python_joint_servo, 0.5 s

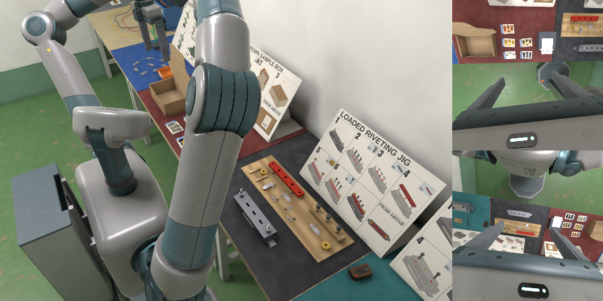R joints 161 1 -107 67 -19 108 -114, 357 65 1385, 0 0 -100, 0 100 0, 128. L joints 17 132 6 96 138 -105 17, 340 515 1257, 3 -7 -100, 12 -99 7, 128. Torso joints 596. Base. Camera 28 -600 1804, 33 66 -68, 87 -49 -4
right.servo_j([2.811, 0.025, -1.864, 1.173, -0.338, 1.876, -1.987])
right.gripper.move(0.128)
left.servo_j([0.303, 2.302, 0.101, 1.684, 2.415, -1.826, 0.299])
left.gripper.move(0.128)
torso.move(0.596)
base.move(0.000, 0.000, 0.000)

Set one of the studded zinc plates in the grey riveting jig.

left.servo_j([0.513, 2.183, -0.095, 1.728, 2.372, -1.844, 0.383])
